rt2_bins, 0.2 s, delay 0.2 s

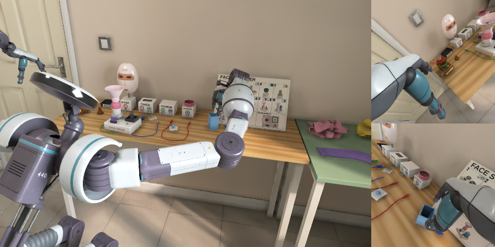R 908 -334 123, -10 15 -98, 76 65 3, 41, tips 21 15 153, 21 100 154, 9 54 93. L 447 556 275, 0 0 -100, -100 0 0, 119, tips 21 14 152, 30 -130 154, 6 -130 154. Base. Camera -417 -834 722, 79 41 -44, 47 -88 3

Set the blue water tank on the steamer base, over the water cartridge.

0 128 129 122 128 127 127 166 128 128 128 128 128 128 128 128 128 128 128 128 128 128 128 0 128 128 128 128 128 128 128 128 128 128 128 128
